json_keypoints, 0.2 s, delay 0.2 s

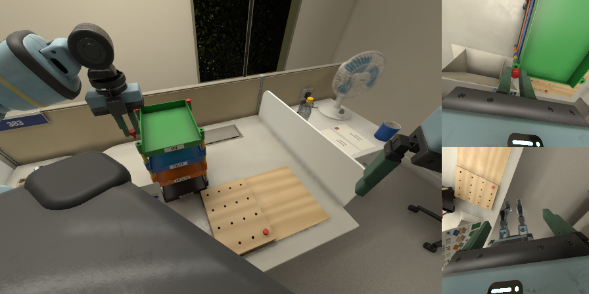R 347 -116 454, 0 0 -100, 0 -100 0, 110. L 312 454 362, 0 1 -100, 80 -60 0, 17. Base. Head 32 44. Camera 127 43 660, 61 38 -69, 53 -85 0
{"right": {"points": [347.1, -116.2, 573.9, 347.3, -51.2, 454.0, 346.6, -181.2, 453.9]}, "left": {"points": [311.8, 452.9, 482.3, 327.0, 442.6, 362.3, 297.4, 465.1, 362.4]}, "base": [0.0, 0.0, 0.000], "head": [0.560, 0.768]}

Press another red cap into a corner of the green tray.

{"right": {"points": [346.6, -115.9, 574.3, 346.8, -50.9, 454.3, 346.2, -180.9, 454.3]}, "left": {"points": [313.0, 448.7, 454.0, 321.4, 443.7, 334.0, 305.4, 455.7, 334.0]}}
